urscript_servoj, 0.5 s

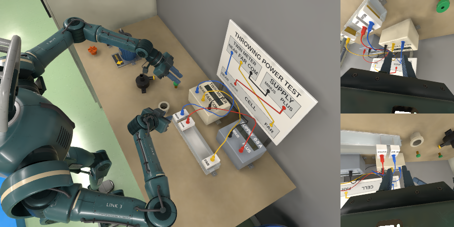R joints 74 38 -89 119 32 -64 67, 502 -43 175, 67 32 -67, -43 90 0, 26. L joints 86 37 -94 83 85 -36 3, 638 98 196, 52 -50 -69, 70 72 0, 26. Torso joints 424. Base. Camera 287 -506 1031, 23 46 -85, 88 -47 -1
servoj([1.2984, 0.6563, -1.5617, 2.0723, 0.5535, -1.1191, 1.1690]) # right
rq_move(195) # right
servoj([1.4946, 0.6533, -1.6436, 1.4461, 1.4901, -0.6340, 0.0478]) # left
rq_move(195) # left
set_torso([0.424])
set_base([0.000, 0.000, 0.0000])

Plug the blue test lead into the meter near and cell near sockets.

servoj([1.3283, 0.6927, -1.5224, 2.2398, 0.5923, -1.2502, 1.2133]) # right
servoj([1.5512, 0.7606, -1.6333, 1.6451, 1.4263, -0.6941, 0.1758]) # left
